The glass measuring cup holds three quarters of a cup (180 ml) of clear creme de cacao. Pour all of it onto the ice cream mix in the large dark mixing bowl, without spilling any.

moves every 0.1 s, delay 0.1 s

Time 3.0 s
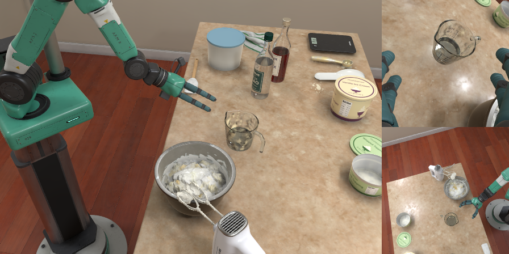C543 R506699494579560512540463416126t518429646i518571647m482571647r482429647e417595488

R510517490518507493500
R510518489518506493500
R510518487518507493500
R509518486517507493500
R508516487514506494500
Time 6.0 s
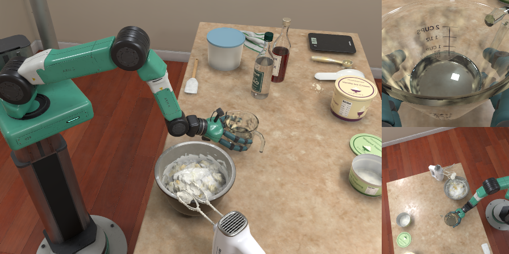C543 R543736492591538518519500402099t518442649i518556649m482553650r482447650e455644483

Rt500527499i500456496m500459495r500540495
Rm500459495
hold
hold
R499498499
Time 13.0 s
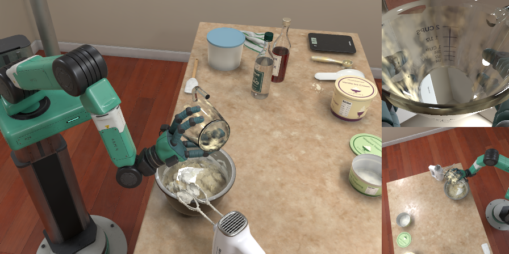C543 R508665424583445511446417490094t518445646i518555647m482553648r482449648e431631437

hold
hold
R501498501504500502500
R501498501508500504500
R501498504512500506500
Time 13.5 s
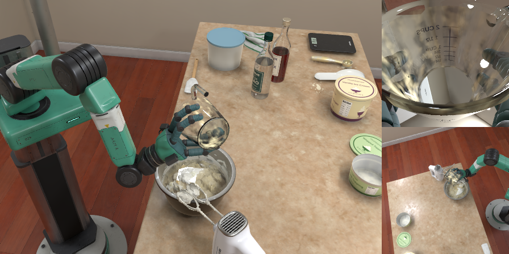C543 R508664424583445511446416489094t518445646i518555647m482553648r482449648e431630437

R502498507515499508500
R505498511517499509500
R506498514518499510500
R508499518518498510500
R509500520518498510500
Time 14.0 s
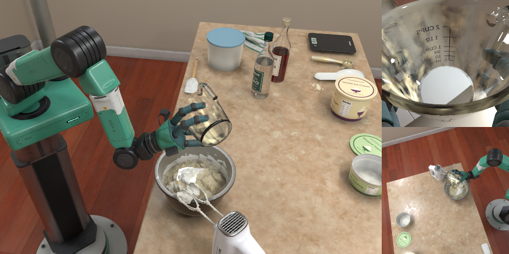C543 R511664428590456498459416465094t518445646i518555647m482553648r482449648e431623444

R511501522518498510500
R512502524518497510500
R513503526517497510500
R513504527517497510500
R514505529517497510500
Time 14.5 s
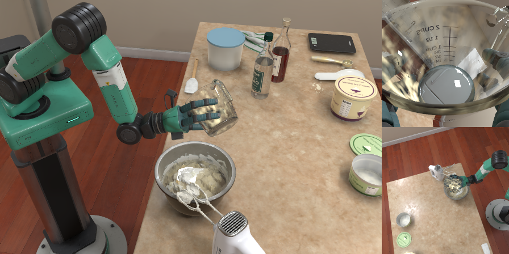C543 R517666439596474492474425439094t518445646i518555647m482553648r482449648e430614456

R514507529517497511500
R514509529516496511500
R514510529516496511500
R515511530516496511500
R515512531516496512500
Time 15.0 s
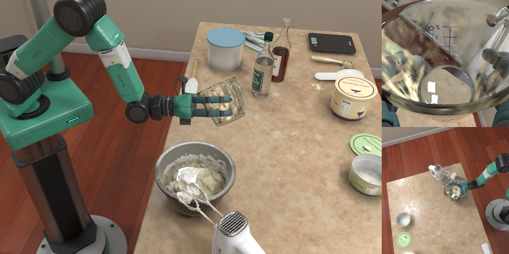C543 R524672454600494493491443419094t518445646i518555647m482553648r482449648e429608467

R515514530516497512500
R514515528516497512500
R513518528516496512500
R513519527516496512500
R513522526515496512500
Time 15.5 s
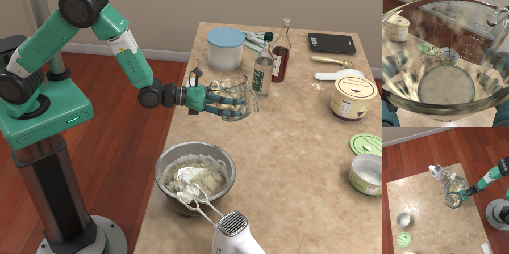C543 R531680468599515501506467406094t518445646i518555647m482553648r482449648e430606476

R513524525515497513500
R513529526515496513500
R512534526514496512500
R513542526511496510500m500451490
R512546524507497507500
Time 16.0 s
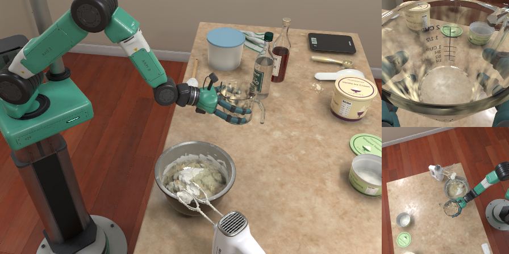C543 R538696482593534513516494401094t518445646i518555647m482553648r482449648e436611479

R510549521504498504500
R507548517502498501500
R505546511
R504541507
R502536505
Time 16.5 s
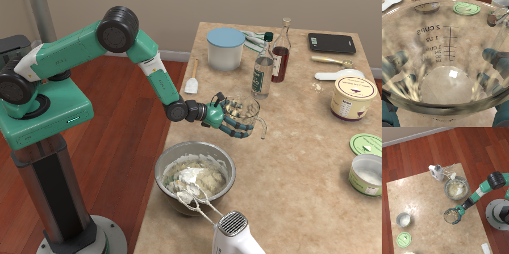C543 R543720490591538518519501402094t518445646i518555647m482553648r482449648e448628482

R501530504
R500526502
R500521501
R499516500
R499511500
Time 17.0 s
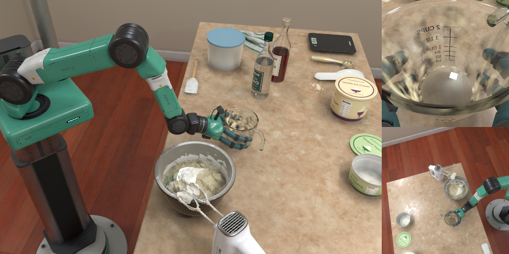C543 R543734492591538518519501402094t518445646i518555647m482553648r482449648e454641483

R499506500
hold
hold
R499501500t500518500i500473499m500474498r500525498
Rt499500500i500500501m500500501r500500501
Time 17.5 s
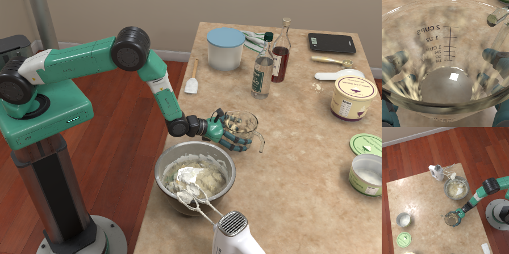C543 R543736492591538518519500402094t518445646i518555647m482553648r482449648e455644483

Rt500498500i500502500m500502500r500498500
Rt500496500i500503500m500504500r500496500
Rt501490500i500509500m500510500r500489500
Rt501490500i500510500m500512499r500487499
Ri500506500m500507499r500490499
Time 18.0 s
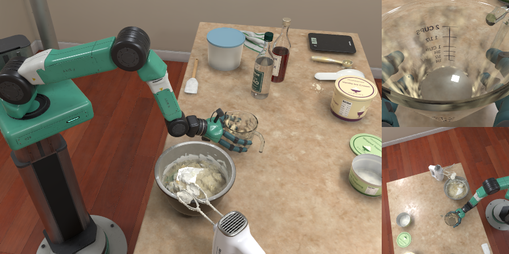C543 R543737492591538518519500402111t518436646i518563647m482562648r482441648e455644483

Rt500499500i500501500r500496499
Rt500502501
Ri500499500
R497499499t500494500i500507500m500508500r500492500
R492498498t500493500i500507500
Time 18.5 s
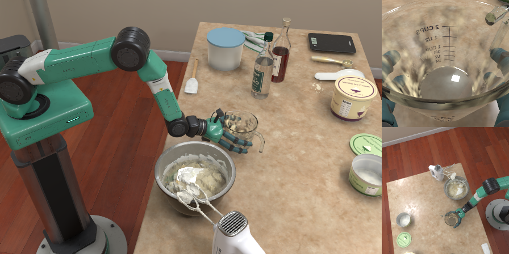C543 R543737492591538518519500402117t518433647i518567647m482566647r482434647e455644483

R483495496
R474492495
R466486493
R462479493
R464470493
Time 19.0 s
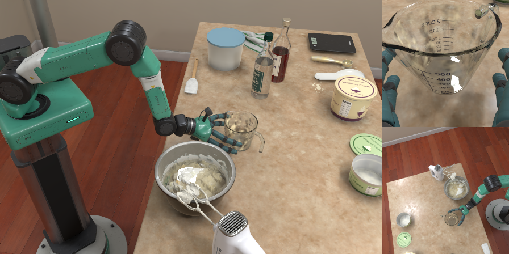C543 R531732489591538518519500402126t518426647i518574647m482574647r482426647e453638481

R469462494
R475457495
R481455497
R486459497
R491467498
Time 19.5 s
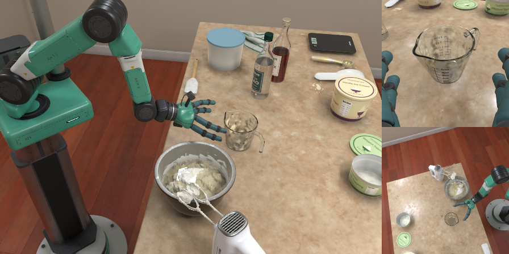C543 R518713487591537518519500402126t518426647i518574647m482574647r482426647e441619479

R495479499
R499490500
hold
hold
hold
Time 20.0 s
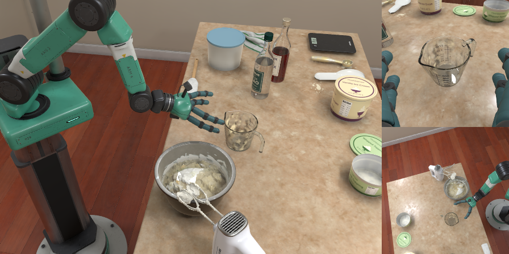C543 R516705487591538518519500402126t518426647i518574647m482574647r482426647e434610479

hold
hold
hold
hold
hold
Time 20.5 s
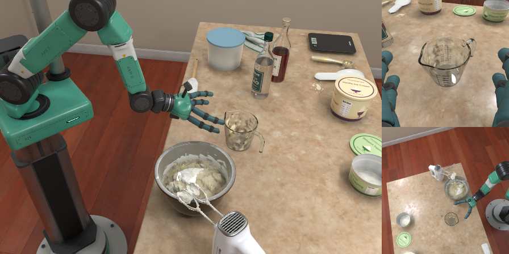C543 R516705487591538518519500402126t518426647i518574647m482574647r482426647e435610479

hold
hold
hold
hold
hold
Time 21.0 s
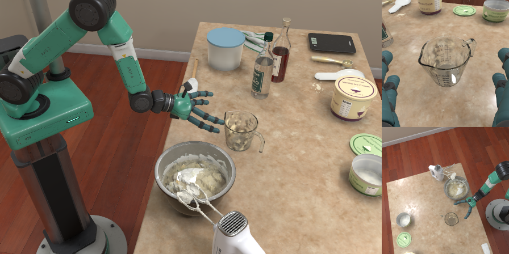C543 R516705487591538518519500402126t518426647i518574647m482574647r482426647e435610479

hold
hold
hold
hold
hold
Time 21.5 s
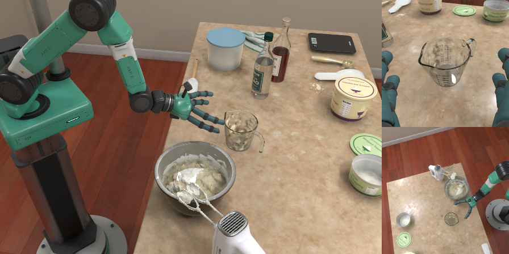C543 R516705487591538518519500402126t518426647i518574647m482574647r482426647e435610479

done
